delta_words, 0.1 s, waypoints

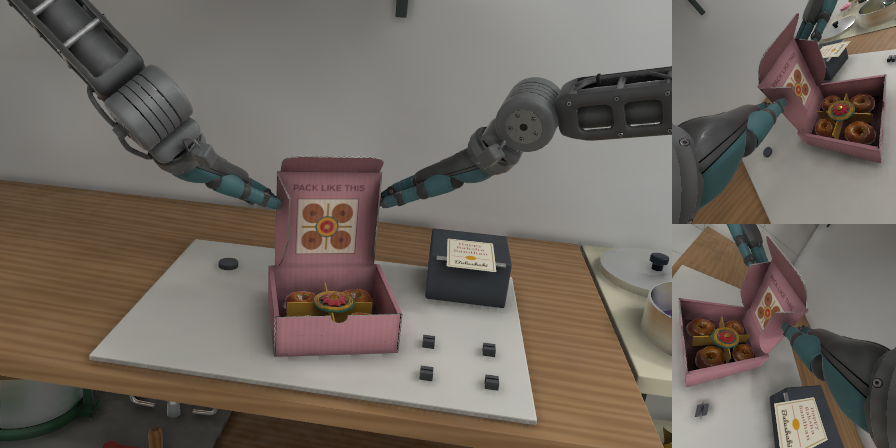R 158 366 874, 0 100 4, -75 -2 66, 30, tips 56 104 75, 27 143 97, 5 153 102, -17 145 98. L -130 368 833, -1 100 4, -55 3 -83, 30, tips 56 -104 75, 27 -143 97, 5 -153 102, -17 -142 101. Base. Camera 497, 2 38 93, 100 -5 0

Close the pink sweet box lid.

R left 1 away 7 ccw 6 open 1t502499499i500500500m500500500r500500500 L left 1 up 1 away 7 cw 6 close 1t502500499i500500500m500501501r499497496 B500500501
